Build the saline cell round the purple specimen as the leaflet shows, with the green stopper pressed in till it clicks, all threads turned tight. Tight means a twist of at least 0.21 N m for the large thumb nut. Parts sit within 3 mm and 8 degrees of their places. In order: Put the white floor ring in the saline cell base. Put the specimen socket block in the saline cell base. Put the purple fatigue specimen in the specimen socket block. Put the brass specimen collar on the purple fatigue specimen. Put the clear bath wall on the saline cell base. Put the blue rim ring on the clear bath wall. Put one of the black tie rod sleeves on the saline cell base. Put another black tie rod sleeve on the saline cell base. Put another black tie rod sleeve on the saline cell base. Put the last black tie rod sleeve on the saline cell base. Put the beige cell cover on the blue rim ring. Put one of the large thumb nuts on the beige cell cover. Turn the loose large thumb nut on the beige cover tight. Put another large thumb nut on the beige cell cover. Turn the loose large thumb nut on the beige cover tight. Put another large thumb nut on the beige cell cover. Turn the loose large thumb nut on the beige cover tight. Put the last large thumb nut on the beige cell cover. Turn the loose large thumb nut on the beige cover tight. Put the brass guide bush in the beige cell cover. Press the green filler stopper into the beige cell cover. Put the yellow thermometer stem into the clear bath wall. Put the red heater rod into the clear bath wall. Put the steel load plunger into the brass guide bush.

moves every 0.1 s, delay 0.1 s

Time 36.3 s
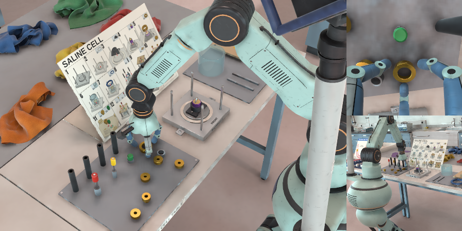C545 R475774492500600500476500597049t500468647i529516646m472516647e530645474

Rt500505500i496498500m504497500
Rt500505500i496498500m504497500
Rt500505500i496498500m504497500
Rt500505500i496498500m505497500
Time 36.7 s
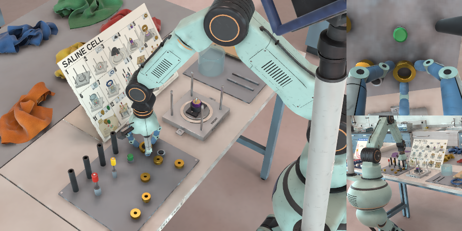C545 R475774492500600500476500597039t500473647i524514646m476514647e530645474

Rt500501500i496498500m501500500
Rt500503499i497498499m504498498
Rt500507497i492495497m509495496
Rt500509497i491494496m511493495
Ri491495496
R500499500m510494496
R500491500
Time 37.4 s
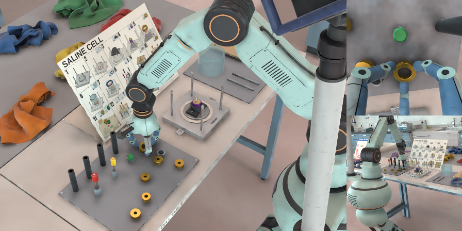C545 R475774492500600500476500597036t500475647i523513646m477513646e530645474

R500482500
R502473502
R506468505
R514465512
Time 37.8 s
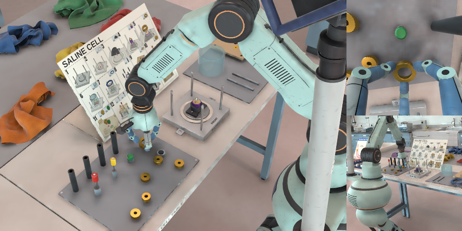C545 R476765493500600500476500597036t500475647i523513646m477513646e536639473

R522466520t500509496i489494495m512493495
R528470526t500510496i488493495m513492495
R531473529t500511495i487493494m514492494
R534476531
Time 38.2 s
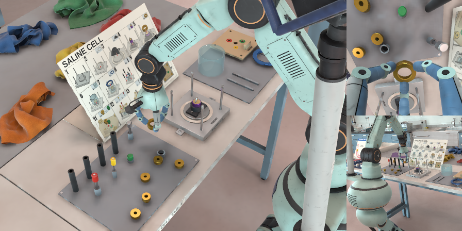C545 R486751502499600500476500597035t500475646i523513646m477513646e548630474

R535479532
R535482532t500510496i488492495m514491494
R535485533
R535491533500500499500
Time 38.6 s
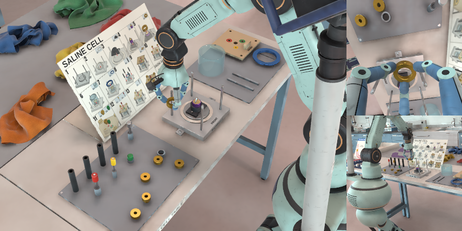C545 R501742515499600500476500597035t500475646i522513646m477513646e559624476

R533498531
R528508526
R521517519
R512524512
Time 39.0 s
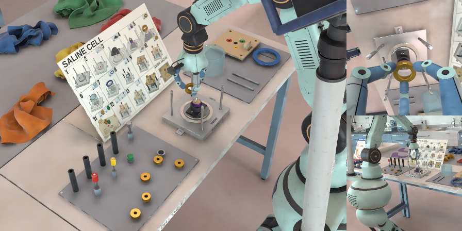C545 R515743528500600499476500597035t500475646i523513646m477513646e562625480

R506528506
R502525502
R500518500
R500509500
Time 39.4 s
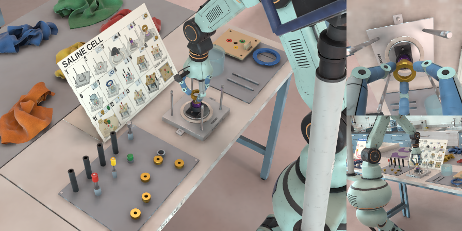C545 R517754530500600500476500597035t500475646i523513646m477513646e558629485

hold
hold
hold
R500501499
R500503499
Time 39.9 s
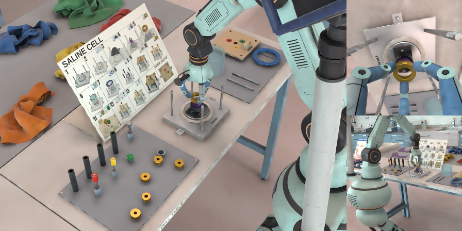C545 R517756530500600500476500597035t500475646i523513646m477513646e558629485

R500505499
R499505499
R500505500
R500505500
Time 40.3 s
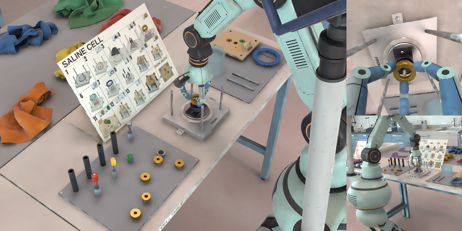C545 R517758530500600500476500597035t500475646i523513646m477513646e557630486

R500505500
R500505500
R500504500
hold
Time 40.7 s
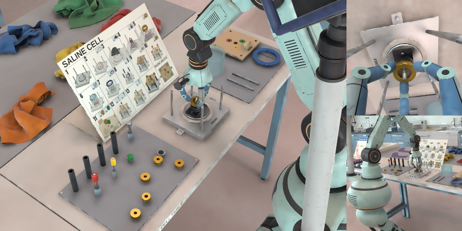C545 R517760530500600500476500597035t500475646i523513646m477513646e556631487

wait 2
Rt500505498i493496497m507496497
R500499500t500499500i499500500m501500500
Rt500498500i502501500m498501500
R500497500t500496500i504502500m496502500
R500489500t500490500i509505500m491505500
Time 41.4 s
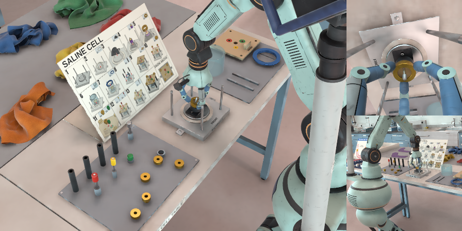C545 R517760530500600500476500597039t500473646i524514646m476514647e556631487

R500480500t500477500i520511500m481511500
R501470500t500469500i527516500m473516500
R501463501t500471500i526515500m474515500
R501463504
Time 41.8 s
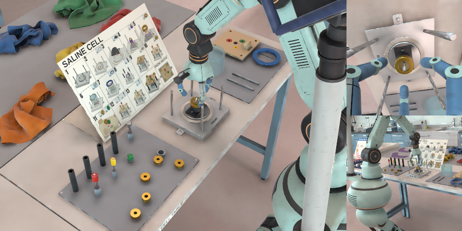C545 R517749530500600500476500597088t500447647i545526647m455526647e561625482

R502466510m492505499
R506476523
R509485536500499500500
R511494546500498500500
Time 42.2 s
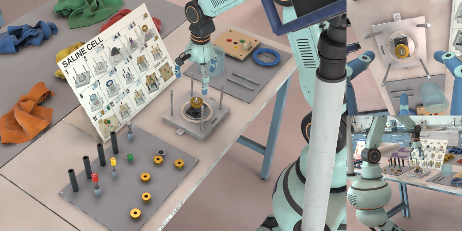C545 R519737537500600500476500597115t500435647i557533647m443533647e565624482

R512499552500498500500
R513504554500498499500
R513507554501497499500
R513509555501497500500
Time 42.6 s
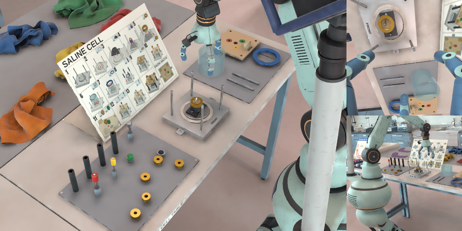C545 R525737559500600499473501596116t500434647i557533647m443533646e563632495

R513511554501498500500
R513513552501498500500
R512515549
R510517542501499500500
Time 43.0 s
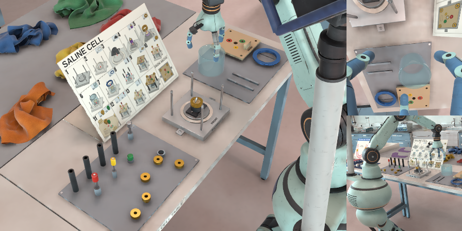C545 R531742582500600499469501595116t500434647i557533647m443533646e563645511

R508518531501499500500
R504519518
R501517507
R500510501
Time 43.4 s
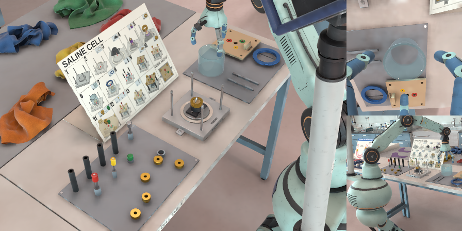C545 R534750593500600499468501595116t500434647i557533647m443533646e563654518

R500503500
hold
hold
R500507499
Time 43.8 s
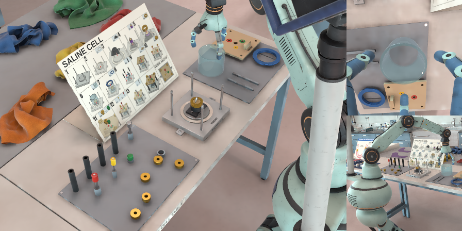C545 R534751594500600500468500595116t500434647i557533647m443533646e563654518

R500515498
R500520499
R500521500
R500518500
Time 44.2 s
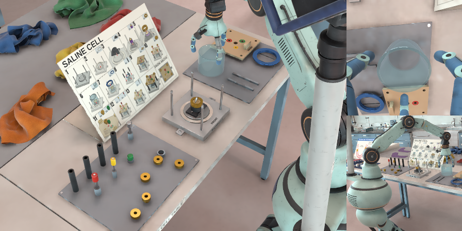C545 R534759593500600500468500595116t500434647i557533647m443533646e562657520

R500513499
R500507500
hold
hold
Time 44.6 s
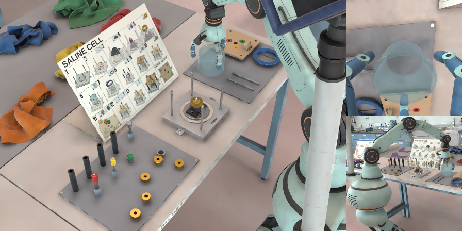C545 R534763593500600500468500595116t500434647i557533647m443533646e561658521

hold
Rt500507500i496497500m505497500
hold
Ri495497500
Rt500501500i495498500m505497500
Ri495498500m505497500
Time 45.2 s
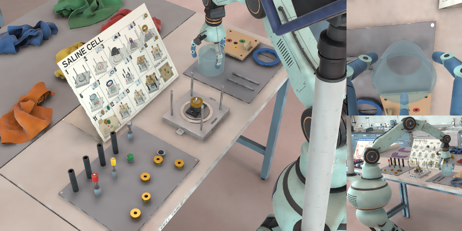C545 R534763593500600500468500595104t500441647i553530646m447530646e561658521

Rt500501500i495498500
Rt500502500i495497500m505497500
Rt500503500i495497500m500500501
Rt500504500i500499500m499500500
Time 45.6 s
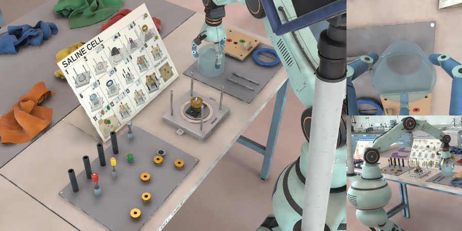C545 R534763593500600500468500595096t500443647i548528646m452528647e561658521

Rt500501500i498499500m502499500
Rt500505500i492495500m510494500
Rt500511500i484491499m517491499
Rt500514500i480488498m520489498
Ri481489498m518490498
R500495500t500514499m518490498
R500487500
R500477499
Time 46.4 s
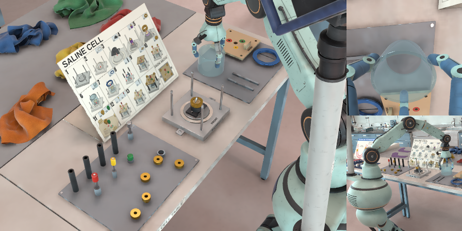C545 R534760593500600500468500595094t500444647i547527647m453527647e562657520

R500468499
R499462493
R497460485
R494460475500499500500
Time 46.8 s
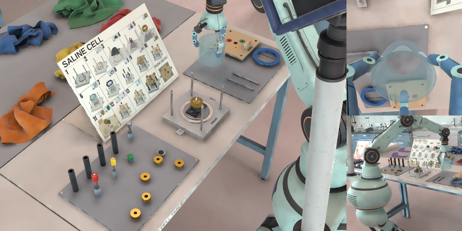C545 R533745590500600500468500595094t500444647i547527647m453527647e563648514

R491464466
R489469460499498500500
R489474456499498499500
R489479454499498499500
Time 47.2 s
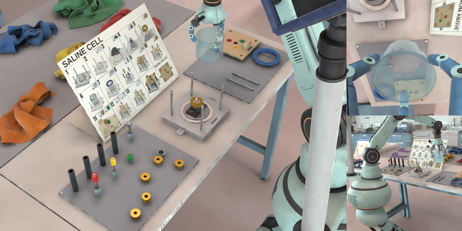C545 R529731573500600500466500594094t500444647i547527647m453527647e564635500

R488482453499498500500
R488485452499498500500
R487488452499498500500
R487494451499497500500
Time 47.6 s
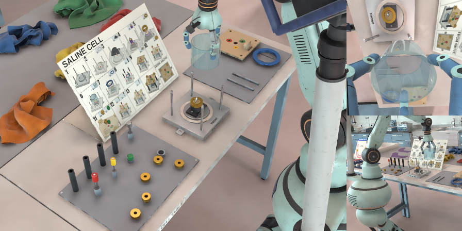C545 R523724553500600500463500593094t500444647i547527647m453527647e567625485

R488502452
R489512457500498500500
R490523464
R493533475
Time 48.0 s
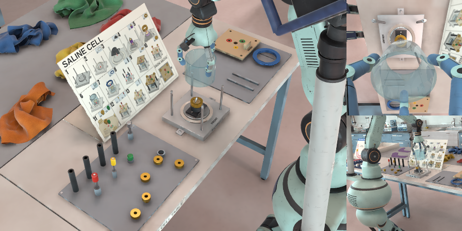C545 R518729534500600501460499592094t500444647i547527647m453527647e567621477

R496541486
R498541494
R499536497
R500528499
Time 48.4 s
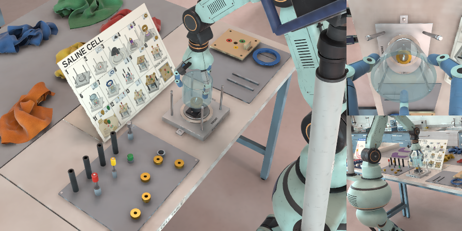C545 R517746530501600500460500592094t500444647i547527647m453527647e561625482

R501521500
R501513500
Ri482488498m519491498
hold
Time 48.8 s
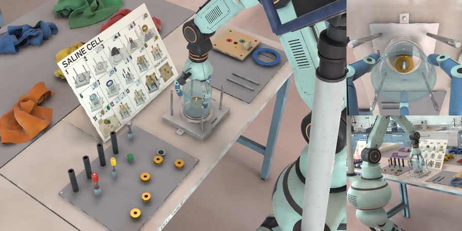C545 R517753530500600500460500592094t500444647i547527647m453527647e559628484

hold
R500501501
R499503501499500501500
R499505501
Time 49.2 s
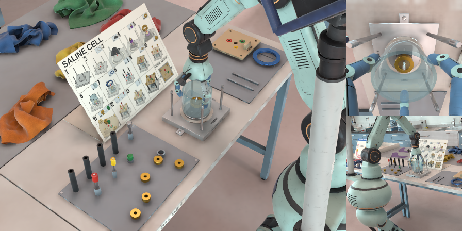C545 R517754530500600500460500592094t500444647i547527647m453528647e559628485

R500505501
R500505501
R500505500
R500505500
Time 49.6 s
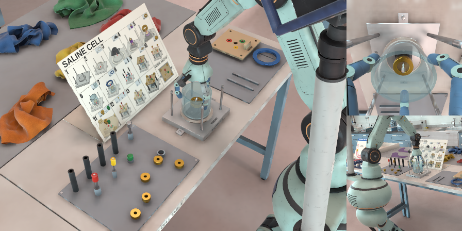C545 R517756530499600499460500592094t500444647i547527647m453528647e557629486

R500505500
R500504500
Rm518489498
hold
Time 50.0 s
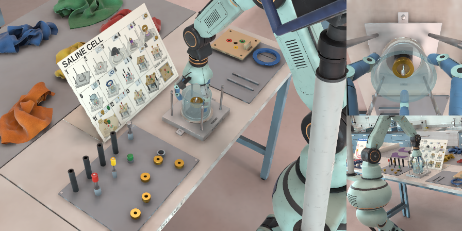C545 R517758530500600500460500592094t500444647i547527647m453527647e557630487

hold
Rt500507500i490494500m509495500
Rt500501500i500500501m500501500
R500499500t500498500i502501500m498501500
R500497500t500496500i503502500m497502500
R500489500t500490500i509505500m491505500
R500480500t500486500i512508500m487507500
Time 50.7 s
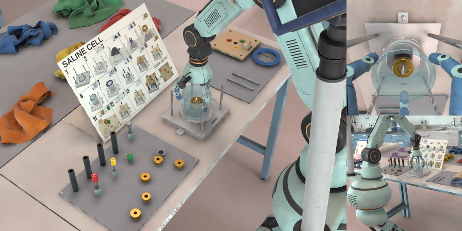C545 R517755530499600499460500592103t500439647i551529647m449529647e558629486

R501472501t500491500i510506500m490506500
R504467503500499500500i505503499
R511469511
R519474521500498500500
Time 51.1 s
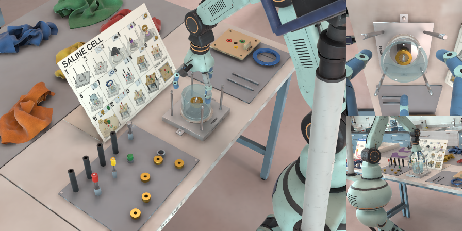C545 R519742532499600500460500591124t500430647i561535647m440535647e564624481

R527483531500496499500
R533491538500495499500
R536499540500494499500
R537503540500494500500
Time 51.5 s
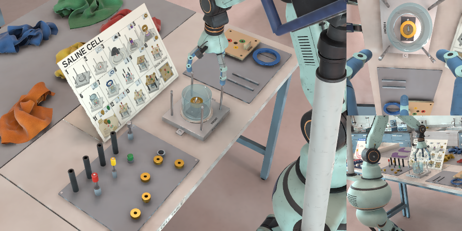C545 R533738548499600499453500588124t500430647i561535646m440535647e569624485

R537506540500493500500
R536508539500493499500
R536510540501492499500
R536511540501492499500
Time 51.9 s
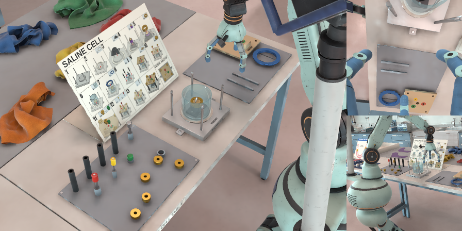C545 R549741565499600499443501582124t500430647i561535646m440535647e572629496

R536512540501492499500
R535513539501493500500
R535514539501493500500
R536515539501493499500
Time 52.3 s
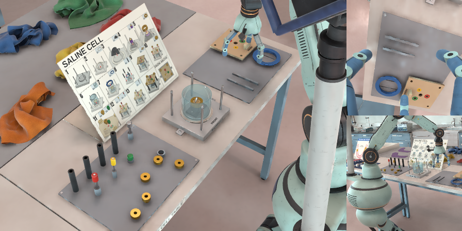C545 R565746582499600499434500575124t500430647i561535646m439535647e577637509

R536517540501493499500
R534518539501494500500
R533521537501495500500
R530523534501496500500
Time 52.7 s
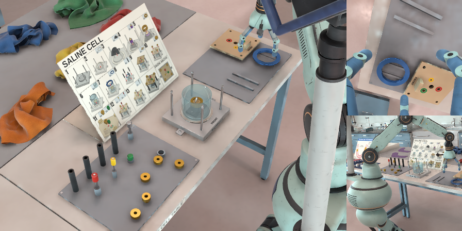C545 R581754599499600499427500569124t500430647i561535646m439535647e583649522

R524525527501497499500
R517525520501498499500
R509522511
R502518503
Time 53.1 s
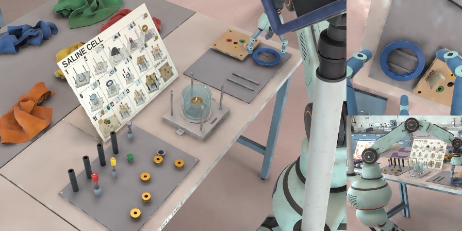C545 R590765607500600499425501566124t500430647i561535646m439535647e588661530

R499510500
R499504500
hold
hold
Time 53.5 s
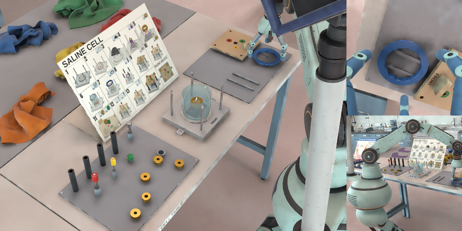C545 R589768608500600500425500566124t500430647i561535646m439535647e587662531

R501506499
R502513498
R502515499
R501512500
